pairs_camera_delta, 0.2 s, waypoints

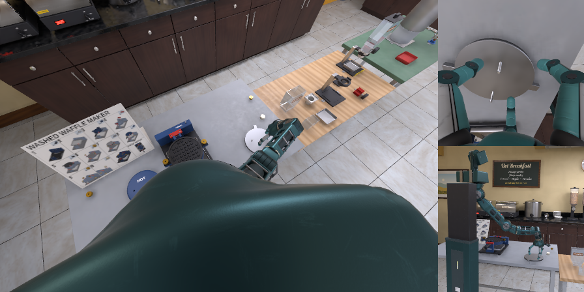R 291 -30 868, -15 49 86, -6 87 -50, 103, tips 0 -62 152, 52 30 152, -50 29 152. Base. Camera 814, 0 -43 -90

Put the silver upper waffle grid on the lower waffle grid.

position x=-1 y=+0 z=-2 rotation rx=-0.3 ry=-0.2 rz=+0.1 grip=-3 thumb thumb_x=+0 thumb_y=+4 thumb_z=+0 index index_x=-1 index_y=-1 index_z=+0 middle middle_x=+0 middle_y=+0 middle_z=+0 | base forward=+0 left=+0 turn_left=+0.0
